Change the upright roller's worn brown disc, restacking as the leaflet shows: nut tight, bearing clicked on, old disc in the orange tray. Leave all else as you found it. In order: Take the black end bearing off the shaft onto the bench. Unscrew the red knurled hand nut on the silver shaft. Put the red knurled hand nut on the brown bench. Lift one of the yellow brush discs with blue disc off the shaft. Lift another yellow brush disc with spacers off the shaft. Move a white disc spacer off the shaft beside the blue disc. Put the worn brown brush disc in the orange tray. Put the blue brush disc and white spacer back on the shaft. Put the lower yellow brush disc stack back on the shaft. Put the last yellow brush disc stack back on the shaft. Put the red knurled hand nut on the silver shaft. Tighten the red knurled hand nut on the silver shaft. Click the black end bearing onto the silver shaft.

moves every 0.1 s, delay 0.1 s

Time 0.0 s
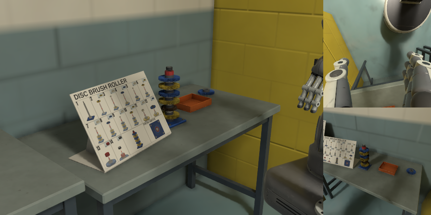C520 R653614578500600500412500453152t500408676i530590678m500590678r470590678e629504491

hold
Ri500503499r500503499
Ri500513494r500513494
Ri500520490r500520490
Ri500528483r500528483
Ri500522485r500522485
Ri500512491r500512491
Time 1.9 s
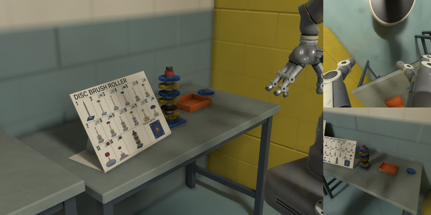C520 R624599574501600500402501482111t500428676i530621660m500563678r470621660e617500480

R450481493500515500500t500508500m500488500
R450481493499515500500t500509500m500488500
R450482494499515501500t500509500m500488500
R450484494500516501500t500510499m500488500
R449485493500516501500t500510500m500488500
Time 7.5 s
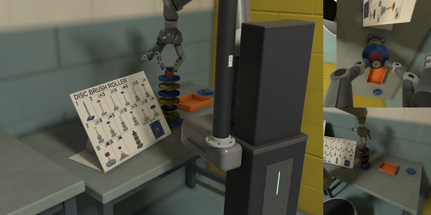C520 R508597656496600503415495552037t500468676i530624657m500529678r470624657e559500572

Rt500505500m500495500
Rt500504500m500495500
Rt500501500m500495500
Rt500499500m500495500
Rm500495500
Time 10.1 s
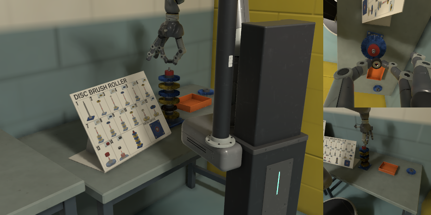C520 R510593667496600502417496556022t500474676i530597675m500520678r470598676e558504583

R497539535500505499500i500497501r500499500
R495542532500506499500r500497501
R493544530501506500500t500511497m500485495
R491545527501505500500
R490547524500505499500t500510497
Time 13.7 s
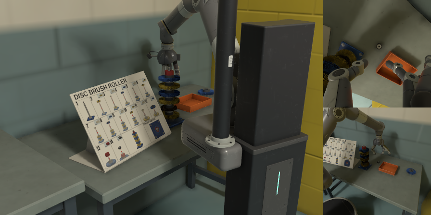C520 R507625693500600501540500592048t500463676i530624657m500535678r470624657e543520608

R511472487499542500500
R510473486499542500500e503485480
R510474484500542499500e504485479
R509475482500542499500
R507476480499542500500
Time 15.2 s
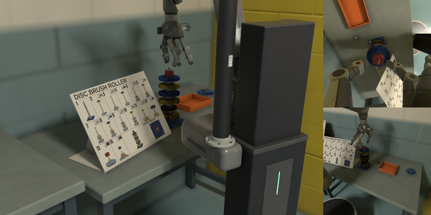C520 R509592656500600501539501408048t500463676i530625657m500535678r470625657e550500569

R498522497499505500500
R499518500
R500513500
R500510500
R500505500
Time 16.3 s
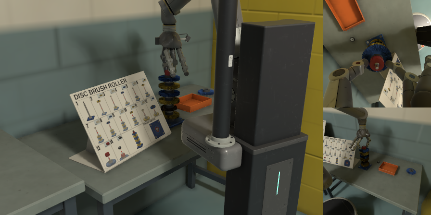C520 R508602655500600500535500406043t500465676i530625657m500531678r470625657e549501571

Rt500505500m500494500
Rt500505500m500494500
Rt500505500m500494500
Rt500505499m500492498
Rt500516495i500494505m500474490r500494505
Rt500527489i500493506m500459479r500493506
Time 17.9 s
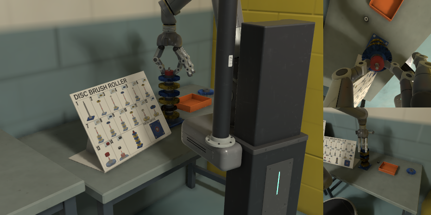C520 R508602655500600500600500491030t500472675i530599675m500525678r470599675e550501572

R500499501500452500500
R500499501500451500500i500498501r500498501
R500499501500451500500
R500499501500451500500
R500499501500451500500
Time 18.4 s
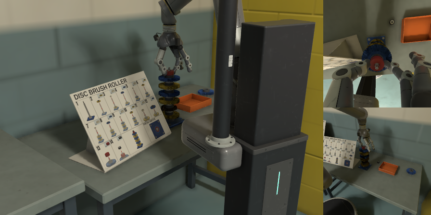C520 R508602655501600500566499575030t500472675i530595676m500525678r470595676e551501572

R500499501500451501500
R500499501499452500500
R499499501499452500500
R499499501500451500500
R499499501500451500500
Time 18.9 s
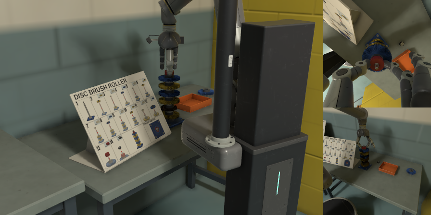C520 R508602655500600500479500598030t500472675i530595676m500525678r470595676e552501573

R499499501500451500500
R499499501500451500500
R500499501499451500500
R499499501499453500500
R500499500500456500500
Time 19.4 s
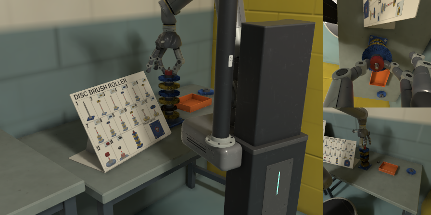C520 R508602656500600500409500541030t500472675i530595676m500525678r470595676e553501574

R500499500500463500500
R500499500500480500500
hold
hold
Rt500528489m500458479
R500499501500501499500t500513496m500480493
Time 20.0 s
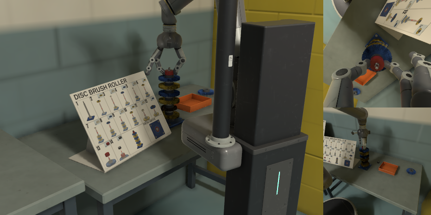C520 R508602655500600500400500508030t500472675i530595676m500525678r470595676e553501574

Rt500499500m500500501
R500499500500503500500t500498500m500501500
R500499500500514500500t500498500m500503500
R500500501500527500500t500497499m500503499
R500500501500539500500t500494500i500511494m500506500r500511494
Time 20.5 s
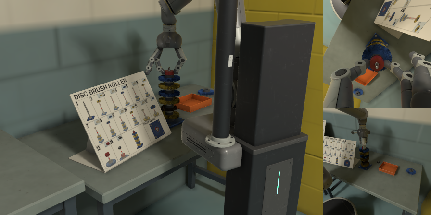C520 R508602656500600500403500523036t500468676i530595676m500528678r470595676e553501574

R500500500500546500500t500494500i500517491m500506500r500517491
R500500499500549500500t500495500i500517490m500504500r500520488
R501500500500549500500t500499501i500516489r500516489
R500500500500549500500i500513490r500512491
R500500500500550500500t500502500i500510492r500509493
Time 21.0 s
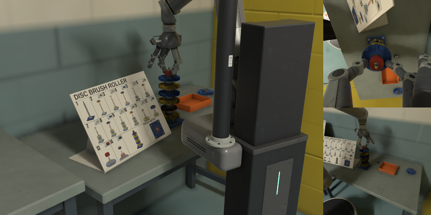C520 R508602656500600500457500590048t500463676i530616664m500534678r470617663e552501573

R500500500500549500500i500506495r500505495
R501500500500549500500i500503497r500502498
R501500500500549500500r500502498
R500500500500549500500i500501499r500503497
R500500500501549500500r500505496
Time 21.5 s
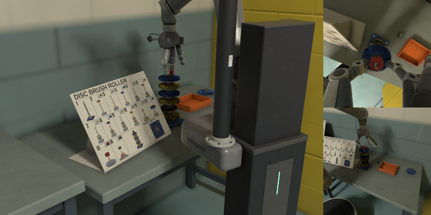C520 R508602656500600500549500587046t500464676i530624657m500534678r470621660e551501573

R500500500501549500500
R501499499500549500500
R500500499500549500500r500501499
R500500500500549500500
R500500500500549500500
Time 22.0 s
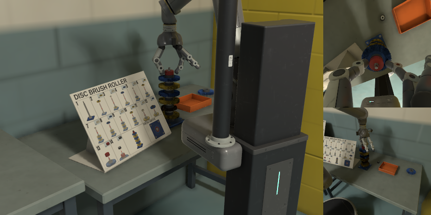C520 R508602656500600500599500511046t500464676i530625657m500534678r470625656e550501572

R500500500500549500500
R500500499500549500500
R500500499500548500500
R500500500501544500500
R499500500500537500500
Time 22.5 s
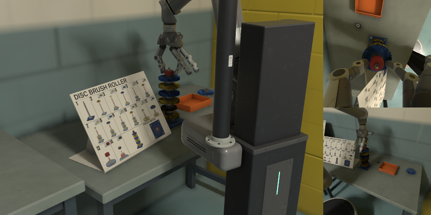C520 R508602655500600500568500427046t500464676i530625657m500534678r470625657e549501571

R500500500500521500500
hold
hold
Rm500499500
Rt500505500m500495500
hold
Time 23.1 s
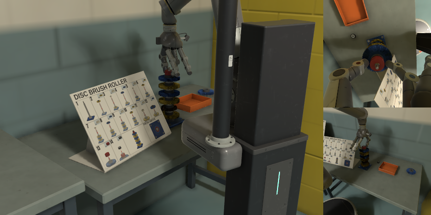C520 R508602655500600500547500412046t500464676i530625657m500533678r470625657e549501571

Rm500495500
Rt500505500m500495500
Rm500499500
Rt500506499i500499501m500490497r500498501
Rt500517494i500493506m500472489r500494505
Rt500528489m500457479r500493506
R500499500500492500500t500530487i500492506m500455477r500492506
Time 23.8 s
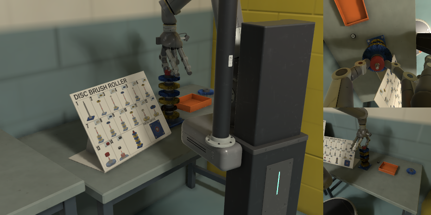C520 R508602655500600500547500412033t500471676i530621660m500527678r470621660e549501571

R500499500500479500500t500530487i500492506m500455477r500492506
R500499500500467500500t500530487i500492506r500492506
R500499500500458500500i500492505r500492505
R501499500500454500500i500492505r500492505
R501499500500453500500i500492505r500492505
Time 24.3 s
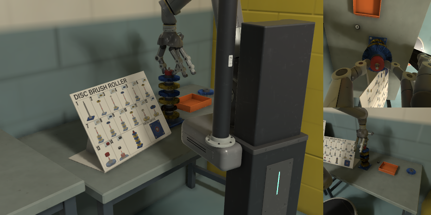C520 R508602655500600500587500450031t500472675i530609669m500526677r470609669e549501572

R501499500500453500500i500492505r500492505
R501499500500453500500i500492505r500492505
R501499501500453500500
R501499501500452500500
R501499501500452501500
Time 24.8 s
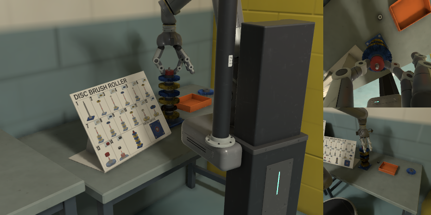C520 R508602655500600500593500538031t500471675i530599675m500526677r470599675e550501572

R501499501500452501500
R501499501500452500500
R501499501500451500500
R501499501500450500500
R501499501500450500500
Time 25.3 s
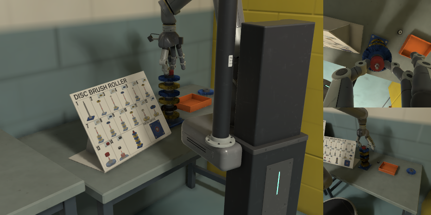C520 R508602655500600500525500597031t500471675i530598675m500526677r470598676e551501573

R500499502500450500500
R500499502500451501500
R500499502500451501500
R500499501500451500500
R500499501500450500500
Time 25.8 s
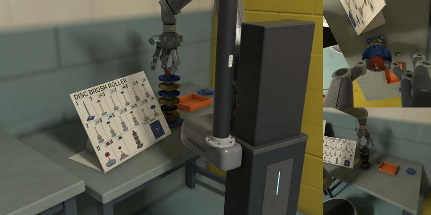C520 R508602655500600500435500576031t500471675i530598675m500526677r470598676e553501573

R500499501500452500500
R500499501500456500500
R499499501500466500500
R499499501500483500500
hold
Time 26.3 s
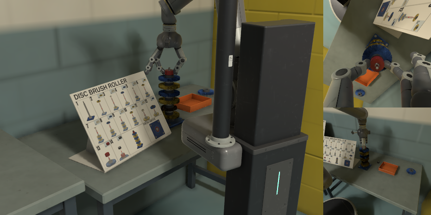C520 R508602655500600500400500510031t500471675i530598675m500526677r470598676e553501574

hold
Rt500526490m500461482
Rt500511497m500483495
R499499501501501500500t500499500m500500501
R499499501501504500500t500498500m500502500
R500499501500515500500t500498500m500503500
R500500501500527500500t500497499m500503499
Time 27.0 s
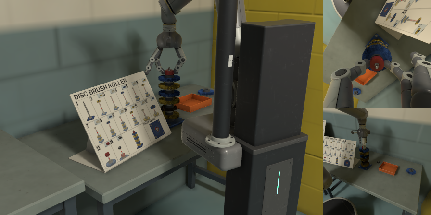C520 R508601655500600500401500513037t500468676i530598675m500528678r470598676e553501573

R500500501500538500500t500496500i500511494m500505500r500511494
R500500500500546500500t500496500i500518488m500504500r500516491
R500500500500549500500t500498500i500519487r500515490
R501500500500549500500i500515488r500511492
R500500500500549500500i500510492r500510492
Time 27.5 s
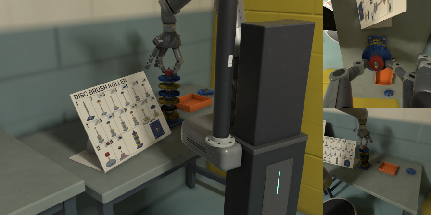C520 R508601656500600500441500581045t500464675i530615664m500533678r470613667e552501573

R500500500500549500500i500507495r500510492
R500500500500549500500r500507494
R501500500500550501500r500504496
R501500500500550501500r500502498
R500500500500549500500
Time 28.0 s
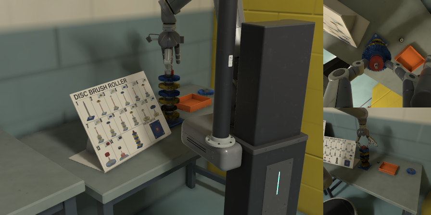C520 R508601656500600500532500595046t500464675i530624657m500533678r470623658e551501573

R500500500500549500500
R500500500500549500500
R501499499500549500500
R500500499500549500500
R500500499500549500500
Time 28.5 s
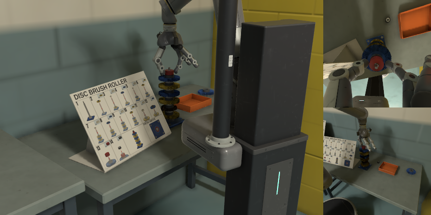C520 R508601656500600500596500529046t500464675i530624657m500533678r470625657e550501572

R500500500500549500500
R500500500500549500500
R500500500500549500500
R499500499500548500500
R500500499500544499500
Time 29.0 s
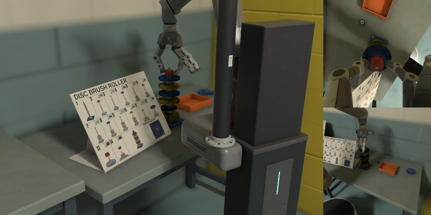C520 R508601655500600500580500439046t500464675i530624657m500533678r470625657e549501571

R500500500500537500500
R500500501500521500500
R500500500
hold
hold
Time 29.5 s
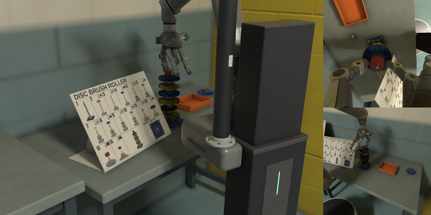C520 R508601655500600500546500411046t500464675i530624657m500533678r470625657e549501571

Rt500504500m500495500
hold
Rm500495500
Rt500504500m500495500
Rt500504501m500501500
Rt500499500m500499499
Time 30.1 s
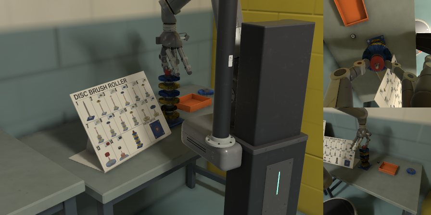C520 R508601655500600500547500411038t500469676i530624657m500530678r470625657e549501571

Rt500511497i500497503m500480494r500496503
Rt500522492i500493506m500463485r500493506
R500500500500497500500t500530488i500493506m500454477r500493506
R500500500500486500500i500492506r500492506
R500499500500473500500t500530487i500492506m500455477r500492506
R500499500500462500500t500530488i500492506r500492506
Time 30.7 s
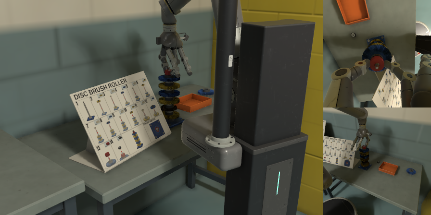C520 R508602655500600500559500419033t500470675i530616665m500526677r470616664e549501571

R500499501500455500500i500492505r500492505
R500499501500452500500i500492505r500492505
R501499501500452500500r500492505
R501499501500453501500i500494504r500492505
R501499501500453501500i500495503r500492504
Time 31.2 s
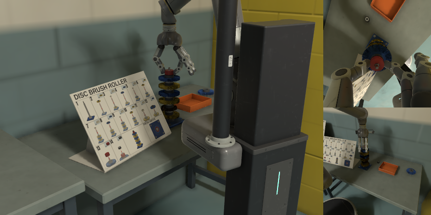C520 R508601655500600500600500493032t500471675i530605672m500526677r470604672e550501572

R500499501500453500500
R500499501500453500500i500499500
R500499501500453500500i500499500r500497501
R501499501500453500500
R501499501500452500500i500497501
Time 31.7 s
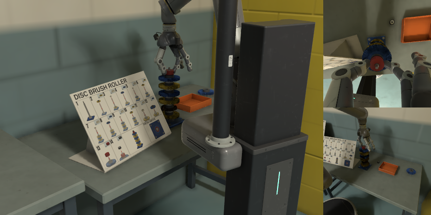C520 R508601656500600500567500574032t500471675i530600674m500526677r470596676e551501573

R500499501500451501500
R500499501500451501500i500496501
R500499501500451500500
R500499501500451500500
R500499501500450500500
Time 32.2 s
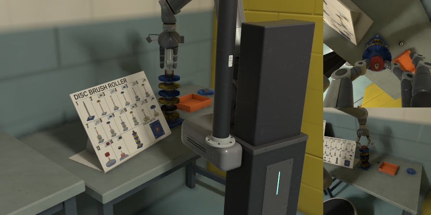C520 R508601655500600500479500598032t500471675i530595676m500526677r470595676e552501573

R500499501500450500500
R500499501500451500500
R500499501500451500500
R500499501500453500500
R500499501500458500500
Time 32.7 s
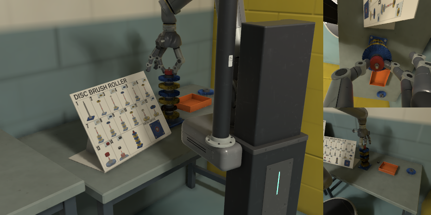C520 R508601655500600500409500540032t500471675i530595676m500526677r470595676e553501573

R500499501500473500500
R500499501500489500500
hold
hold
Rt500520493m500469488
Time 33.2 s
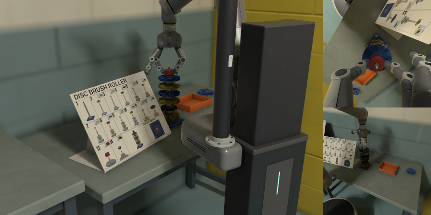C520 R508601655500600500400500508032t500471675i530595676m500526677r470595676e553501573

R500499501500502499500t500505499m500492498
Rt500499500m500501500
R500500501500504500500t500498500m500502500
R500500501500515500500t500497500m500503500
R500500501500527500500t500497500m500503500
R500500500500538500500i500502499m500503500r500502499
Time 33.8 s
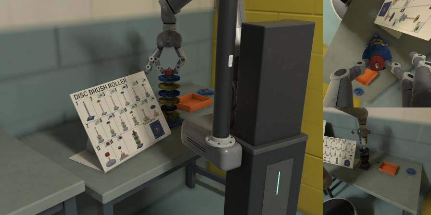C520 R508601656500600500403500524039t500467676i530595676m500530678r470595676e553501574

R500500500500546500500i500513493m500503500r500514493
R500500500500549500500t500499500i500520489r500520489
R500500500500549500500t500499500i500518490r500520488
R500500500500550500500i500513491m500501500r500515489
R500500500500550500500i500511492r500510492
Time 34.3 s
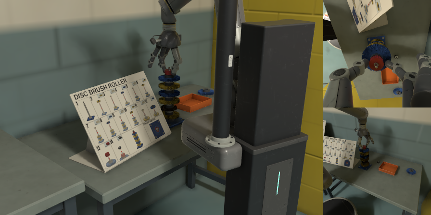C520 R508601656500600500458500591044t500465676i530615665m500533678r470615665e552501573

R501500500500549500500t500499500i500508493r500507494
R501500500500549500500
R500500500500549500500
R500500500500549500500i500502499r500501499
R500500499500549500500r500501499
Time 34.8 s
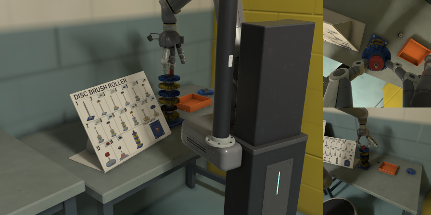C520 R508601656500600500549500587046t500464676i530624657m500533678r470624658e551501573

R501499499501548500500
R500499500501547500500
R500500500500547500500
R500501499500547500500
R500500499500547500500
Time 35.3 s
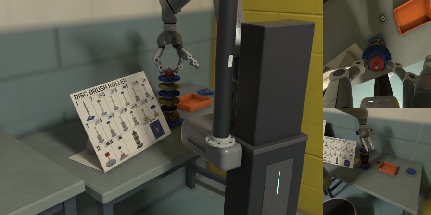C520 R508601656500600500599500513046t500464676i530625657m500533678r470625657e550501571

R500500499500547500500
R500500500500547500500
R499500500500547500500
R500500500500544500500
R500500500500540500500
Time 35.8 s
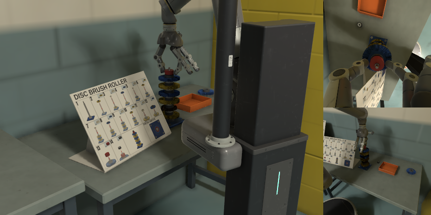C520 R508601655500600500572500430046t500464676i530625657m500533678r470625657e549501571

R501500500500527500500
R500500500500511500500
R500500500
hold
Rt500501500m500498500
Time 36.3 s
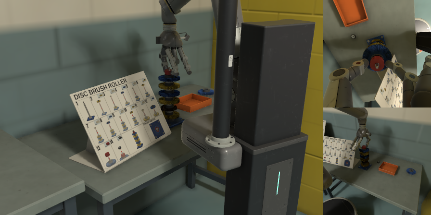C520 R508601655500600500545500411046t500464676i530625657m500533678r470625657e549501571

Rt500505500m500495500
hold
Rm500495500
Rt500504500m500495500
Rt500504500m500495500
Rt500501500m500500499
Rt500507498i500498502m500487496r500498502
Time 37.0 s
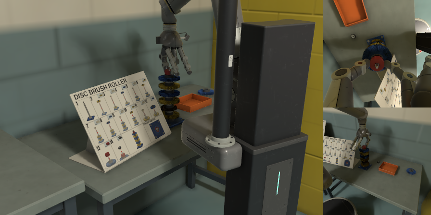C520 R508601655500600500546500411035t500470676i530625657m500528678r470625657e549501571

Rt500519493i500495505m500470487r500493506
Rt500529488i500493506m500455478
Rt500529487i500492507m500456477r500492506
R500499500500490500500t500530487i500492506m500456477r500492506
R500499500500477500500i500492506r500492506
R500499500500466500500t500529488i500492506r500492505
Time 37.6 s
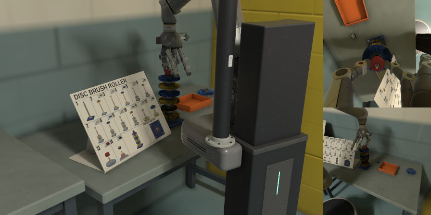C520 R508601655500600500555500416030t500472675i530615665m500525677r470614665e549501571

R500499500500457500500i500492505r500492505
R500499500500453500500r500492505
R500499500500452500500i500498501r500492505
R501499501500453501500i500496502r500492504
R501499501500453501500i500495503
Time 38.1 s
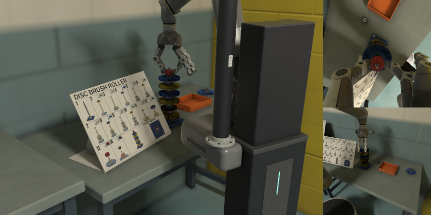C520 R508601655500600500599500485030t500472675i530606671m500525677r470602673e550501572

R501499501500452500500
R500499501500452500500i500496502r500496502
R500499501500453500500
R501499501500453500500
R501499501500453500500i500498501
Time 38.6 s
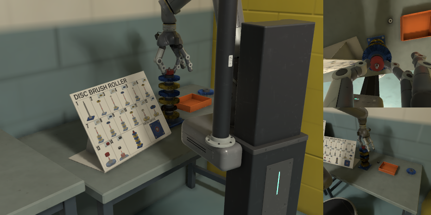C520 R508601656500600500572500569030t500472675i530599675m500525677r470595676e551501572

R500499501500453501500
R500499501500453501500
R500499501500452500500
R500499501500452500500
R500499501500453500500
